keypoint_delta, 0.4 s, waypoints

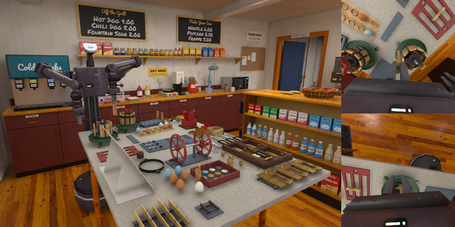R -698 415 1544, 0 100 0, -69 0 72, 18. L -476 292 1736, 0 100 0, -45 0 -89, 10. Base. Camera 621, 0 22 98, 100 1 0

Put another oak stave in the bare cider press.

R450500400499500499501500501 L410530500516500507484500493 B500500500
